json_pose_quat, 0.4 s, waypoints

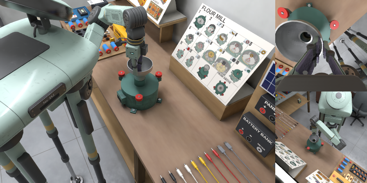R 400 -193 1021, 1 0 -100, -98 -21 -1, 7. Base. Camera -224 -598 1651, 59 38 -71, 53 -85 0
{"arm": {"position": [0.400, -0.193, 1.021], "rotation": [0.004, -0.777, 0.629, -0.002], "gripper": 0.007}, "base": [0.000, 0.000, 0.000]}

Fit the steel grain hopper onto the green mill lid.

{"arm": {"position": [0.400, -0.193, 1.022], "rotation": [0.004, -0.777, 0.629, -0.003], "gripper": 0.022}}
